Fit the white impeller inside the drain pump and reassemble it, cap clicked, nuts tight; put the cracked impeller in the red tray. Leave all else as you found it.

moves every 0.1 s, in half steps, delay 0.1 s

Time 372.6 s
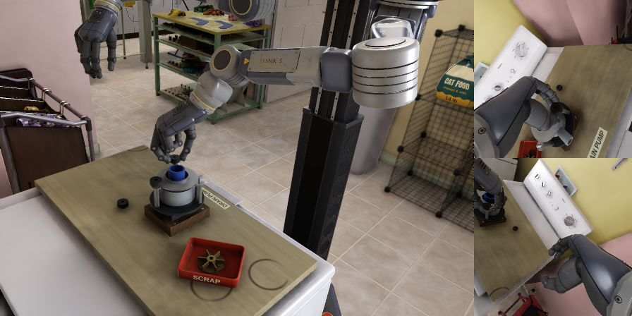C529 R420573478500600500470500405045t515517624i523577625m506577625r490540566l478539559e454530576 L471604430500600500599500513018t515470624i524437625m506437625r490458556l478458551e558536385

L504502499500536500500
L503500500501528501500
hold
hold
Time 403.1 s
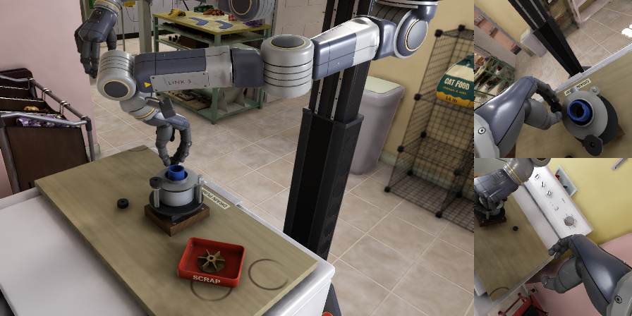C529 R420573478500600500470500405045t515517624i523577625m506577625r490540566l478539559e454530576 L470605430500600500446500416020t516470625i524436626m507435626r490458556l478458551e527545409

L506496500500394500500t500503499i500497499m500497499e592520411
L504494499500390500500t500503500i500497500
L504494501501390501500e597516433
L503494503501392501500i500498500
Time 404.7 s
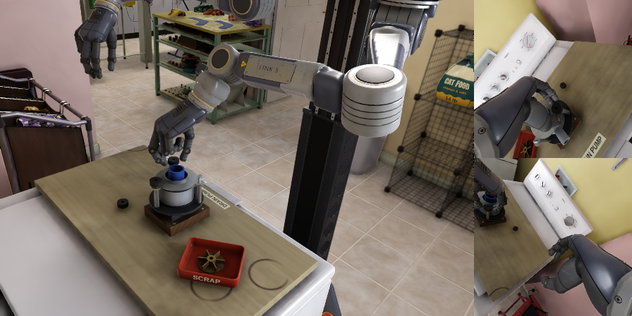C529 R420573478500600500470500405045t515517624i523577625m506577625r490540566l478539559e454530576 L470605430500600501585500552028t515475625i523431625m507431626r490460566l479461559e551550390

L503502500499398499500e417522561
L504502501499436499500
L506500500499478499500
hold
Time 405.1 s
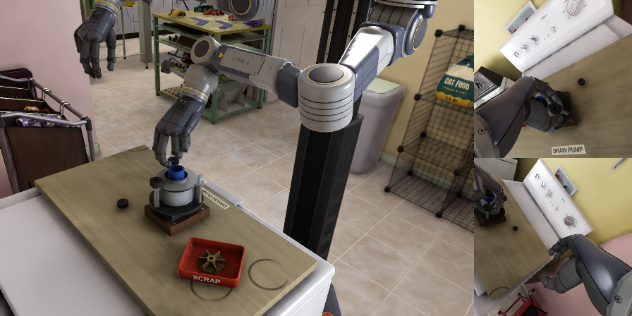C529 R420573478500600500470500405045t515517624i523577625m506577625r490540566l478539559e454530576 L470605430500600500551500586028t515475625i523431625m507431626r490460566l479461559e540553398

hold
hold
hold
Lt500494500i500505500m500506500
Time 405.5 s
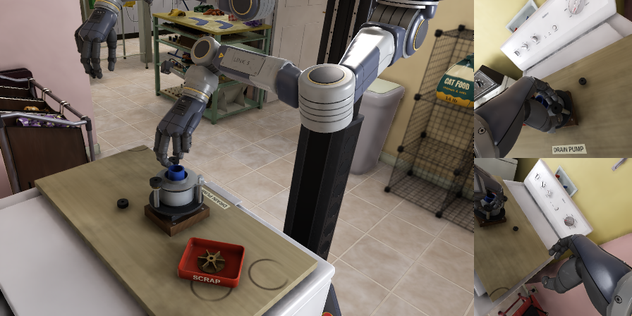C529 R420573478500600500470500404045t515517624i523577625m506577625r490540566l478539559e453530576 L470605430500600500551500586028t515475625i523431625m507431626r490460566l479461559e540553398

L503500500500510500500
L503500500500548500500t500494500i500505500m500506500e535484467
L503498497500588500500t500498499i500501500m500502499
L506498497500606500500t500494498i500501499m500503498r500500499e583478444
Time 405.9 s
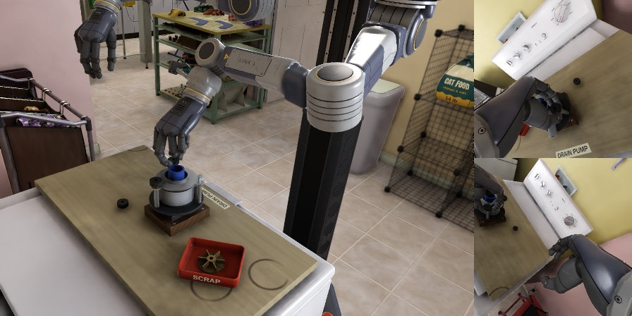C529 R420573478500600500470500405045t515517624i523577625m506577625r490540566l478539559e453530576 L470605430501600499577500563020t516472625i523437625m507436626r490460566l479461559e548550392

L504500499501608501500t500489497i500503499m499505498r500500497l500500498
L504498499501594501500t499489497i500504499l501500497e558462467
L504498499501580501500r500500497
L501498499500574500500m500506498r500500497l501500497
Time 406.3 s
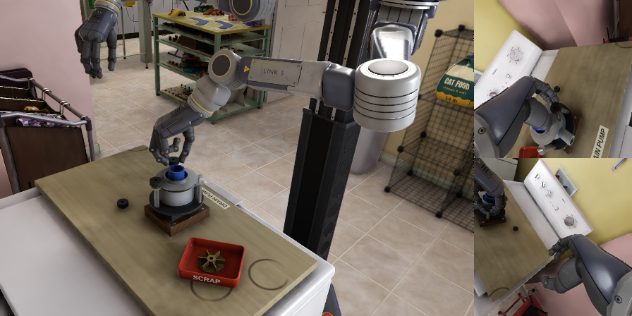C529 R420573478500600500470500405045t515517624i523577625m506577625r490540566l478539559e453530576 L470605430501600499600499496018t516469624i524437625m506436626r490460563l479461557e561543384

L501498499501570501500i499504499r500500497
L501498496501568501500r500500497l500500498
L501498496501568501500r500500497l500500498
L501498499501574501500e480524511
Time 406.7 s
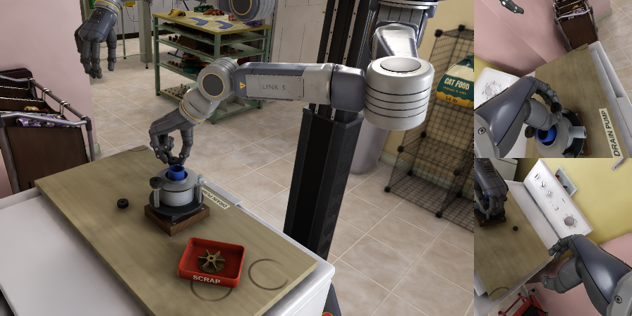C529 R420573478500600500470500405045t515517624i523577625m506577625r490540566l478539559e454530576 L470605430500600499585499447018t516470624i524437625m506436626r491460559l479461554e562546384

L501498499501580501500
L501498499500588500500t498491498r499499499l500499499e445518527
L501498499500598500500
L501498499501606499500e404496554
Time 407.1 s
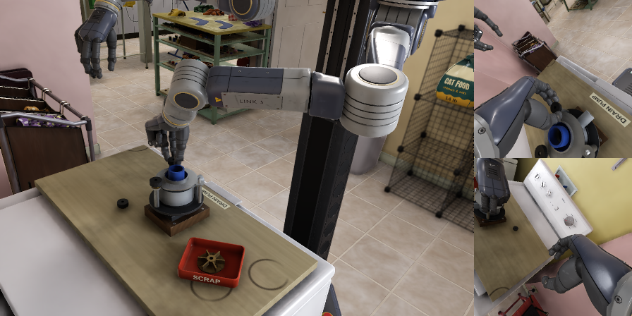C529 R420573478500600500470500405045t515517624i523577625m506577625r490540566l478539559e454530576 L470605429499600499533499406018t516469624i524436625m506436626r490460558l479460552e551549390

L503498500501610499500t497492497r500499499l500499499
L501498501500610500500
L501498501500610500500e396472599
L504496501500596500500t498492498r500498499l500499499
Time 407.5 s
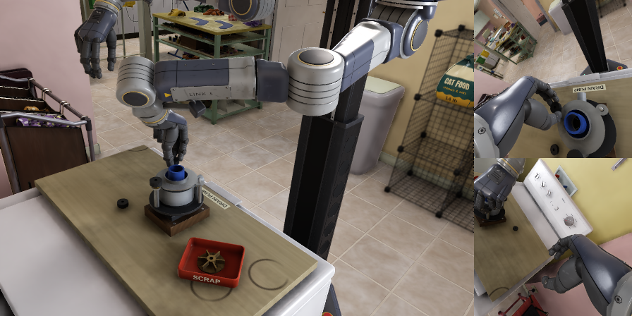C529 R420573478500600500470500405045t515517624i523577625m506577625r490540566l478539559e453530576 L470606429499600501453500412018t515469624i524436625m506436626r490459557l478459551e529545406

L504496501499554499500
L504496501499518499500
L504496501
hold
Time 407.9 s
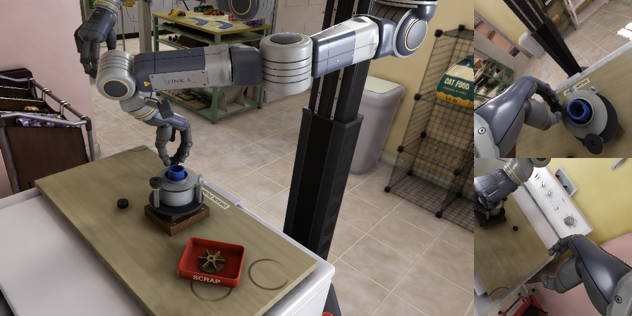C529 R420573478500600500470500405045t515517624i523577625m506577625r490540566l478539559e453530576 L470605429500600500433500426018t515470624i524437625m506436626r490457556l478458551e524544413

hold
L503496503500498500500t499495499i500502500m500504499
L504498501500488500500t500499500i500501500m500501500
L503498500500452500500t500501500i500499500m500499500
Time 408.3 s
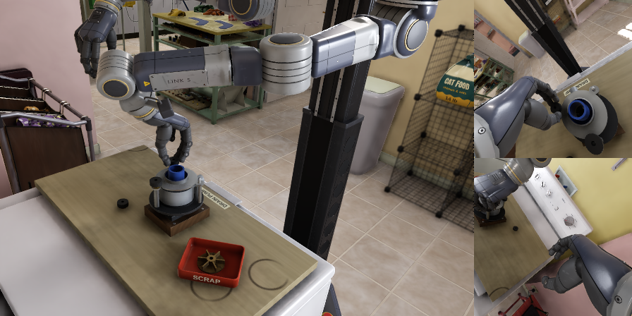C529 R420573478500600500470500405045t515517624i523577625m506577625r490540566l478539559e454530576 L470605429500600500436500423019t515470624i524436626m506436626r490457556l478458551e525544412

L503496500500412500500t500502500i500497500m500497500e566514422
L506494500500394500500t500504500i500496500m500496500
L506494500501390501500t500503500
L504494501501390501500m500498500r500501502l500501501e602514432
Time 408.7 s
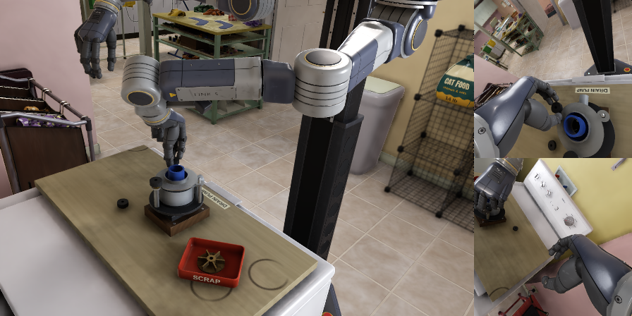C529 R420573478500600500470500405045t515517624i523577625m506577625r490540566l478539559e454530576 L470605429500600499504499400027t515474624i524432626m506432626r490457556l478458551e543548395

L503494503501394501500m500499499r500503503l501502505
L503496503500404500500m500500499r500502506l500501504e573482460
L503498500500414500500r500501504l501502504e552460470
L503500500500420500500r500500503l501501504
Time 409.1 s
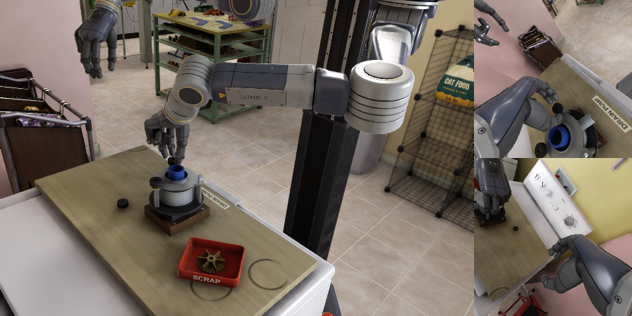C529 R420573478500600500470500405045t515517624i523577625m506577625r490540566l478539559e454530576 L470604429500600499571499429028t515474624i524432626m506431625r490460561l478460555e559544385

L503500500501430501500r500500502l501500504e514440489
L503500500501436501500r500500502
L504500501500438500500r500500502
Re499500499 L504500504500436500500r500500502l500500501e497530503
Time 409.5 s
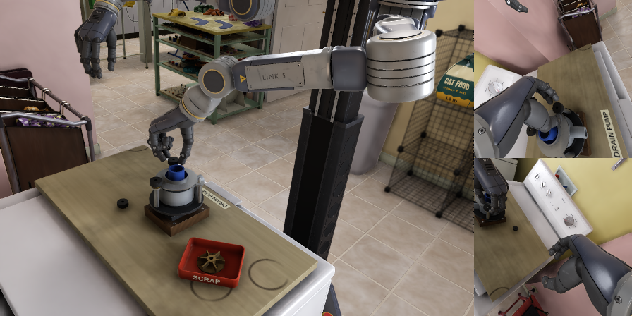C529 R420573478500600500470500405045t515517624i523577625m506577625r490540566l478539559e454530576 L470604429500600499596500472028t515474624i524432626m506431625r490460564l479461559e560530384

L501500504500430500500e497592506
L500500497501422501500r500500501
L501502496500412500500
L500502497500402500500
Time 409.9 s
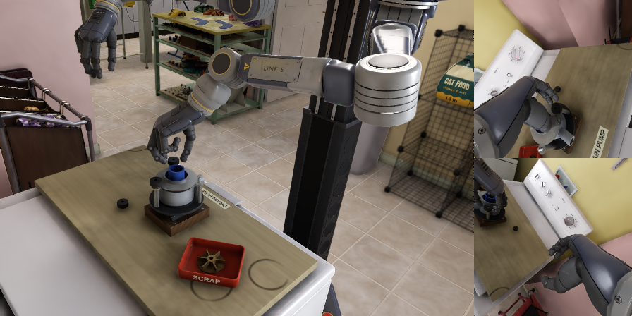C529 R420573478500600500470500405045t515517624i523577625m506577625r490540566l478539559e453530576 L470605430500600500595500530028t515474624i524432626m506431625r490460566l479461560e556545387

L501502501499396501500e418528551
L501502501499392499500
L503502500499422499500
L506502500499468499500
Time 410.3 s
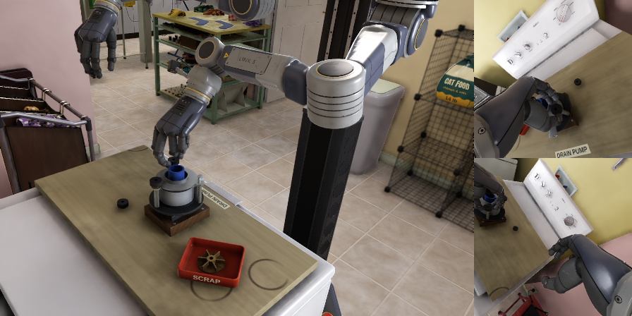C529 R420573478500600500470500405045t515517624i523577625m506577625r490540566l478539559e453530576 L469605430500600500553500585028t515474624i524432626m506431625r490460566l479461560e540551397

hold
hold
hold
hold
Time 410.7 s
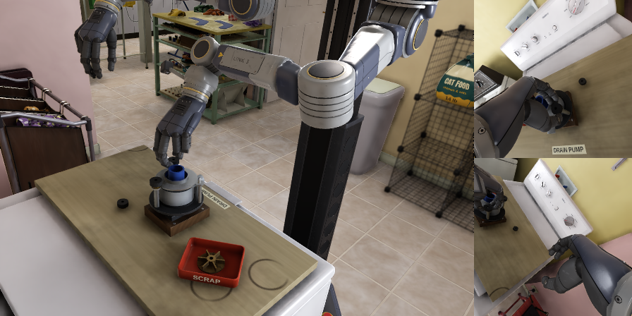C529 R420573478500600500470500404045t515517624i523577625m506577625r490540566l478539559e453530576 L470605429500600500551500586028t515474624i524432626m506431625r490460566l479461560e540551398

Lt500495500i500506500m500505500
L501500501500510500500e504490493
L503500500500548500500t500495500i499506500m500505500e534484469
L506498497500588500500t501499500i499502500m500501500
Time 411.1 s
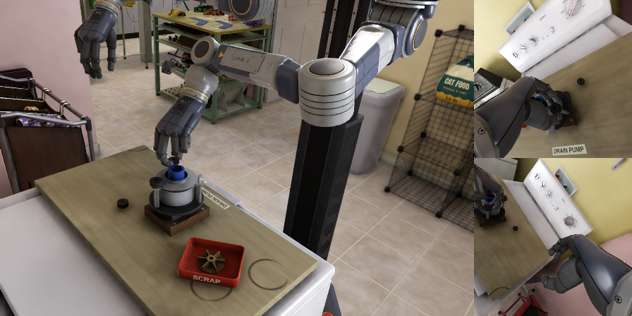C529 R420573479500600500470500405045t515517624i523577625m506577625r490540566l478539559e453531576 L470605430500600499564500577020t515472625i524438626m506436626r490460566l479461560e543549395

L506498497500604500500t501494498i499502499m500502499r500500499l500500499e583478444
L506500497500604500500t500489497i499504498m500503498r500500497l500500497
L504498499501594501500t498490497m500504498l501500497e562462466
L504498499501580501500t498490497i500506498r500500497
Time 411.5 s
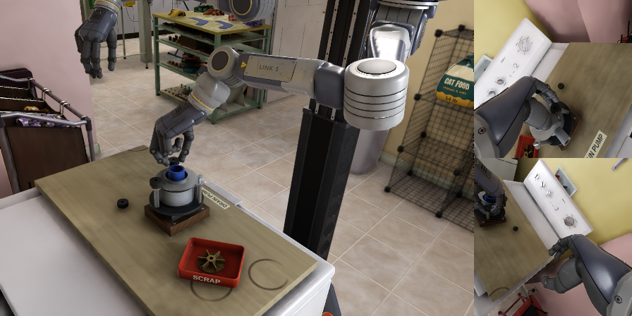C529 R420573478500600500470500405045t515517624i523577625m506577625r490540566l478539559e453530576 L470605430501600499599500512018t517470624i523438625m506436625r490460563l479461557e558543385

L503498497500572500500r500500497l501499498
L503498497501568501500t497491498m500505499l500500498
L501498496501566501500r500500497l500500498
L500496497501566501500i499505499l500500498
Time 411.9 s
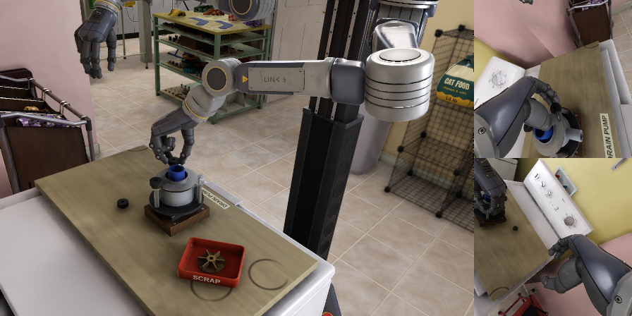C529 R420573478500600500470500405045t515517624i523577625m506577625r490540566l478539559e453530576 L470605430500600499592499461018t517470624i524438625m506437625r491460560l479460555e562541384

L501496499501570501500m500504498r500499497l500499498
L501496499501576501500e475564523
L501498499501584501500t495491497l500499498
L503498500500594500500m500503499r499499499
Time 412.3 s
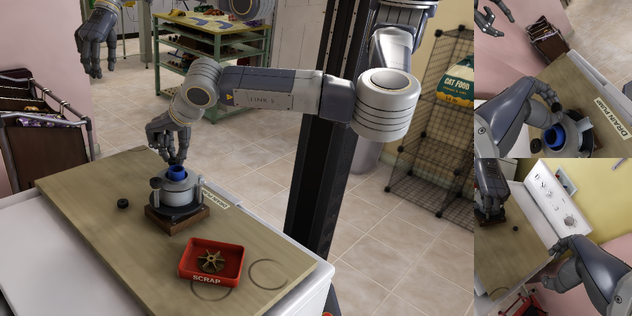C529 R420573478500600500470500405045t515517624i523577625m506577625r490540566l478539559e453530576 L470605429500600500556500417017t518470624i524437626m506438625r491459557l479459552e557552388

L504498501500596500500
L503496503503564500500
Lt493491497i499508497m500501499r500498499l500499499
hold
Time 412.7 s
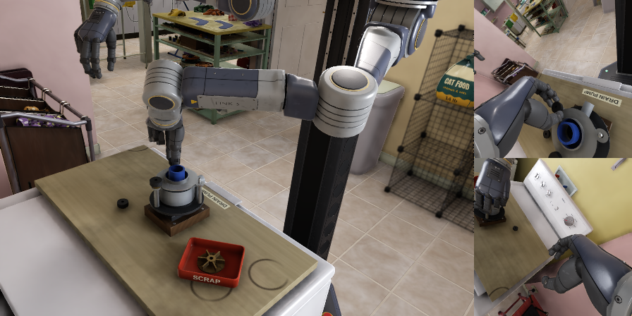C529 R420573478500600500470500405045t515517624i523577625m506577625r490540566l478539559e454530576 L470605430500600500514500401018t519470624i524436626m506439624r490458556l478459551e546552394

L504496501500502500500
hold
Lt496495499i499505499
L503498500500498500500t500499500i500501500m501500500
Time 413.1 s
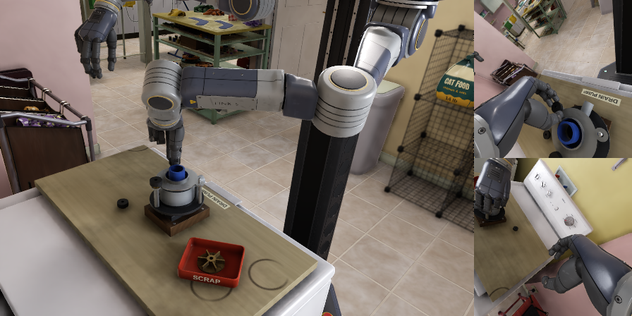C529 R420573478500600500470500405045t515517624i523577625m506577625r490540566l478539559e454530576 L470605430500600500514500401018t519470624i524436626m506439624r490457556l478458551e546552394

L503498500500484500500t500501500i500498500m500498500
L503498500500460500500t500502500i500497500m500497500e534500480
L503498500500442500500t499503500i500497500m500496500
L504500501500436500500m500497500
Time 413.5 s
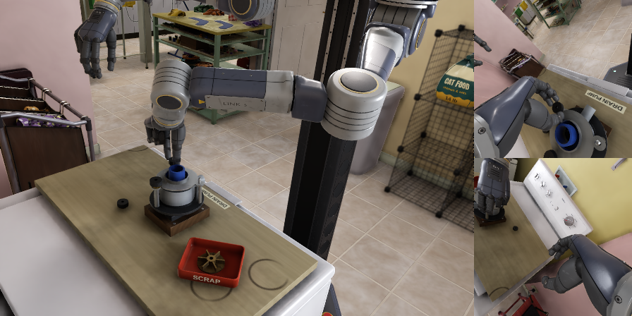C529 R420573478500600500470500405045t515517624i523577625m506577625r490540566l478539559e454530576 L470605429500600500540500408024t520473625i524433626m506435624r490457556l478458551e553552390

L504500501501448501500t498501500i500498500r500501502l500501501
L503500500501474501500t497501500m500498501r500503504l501503503
L503500500500492500500i499500500r500502506l500501504
Lt498501500r500501503l500501503
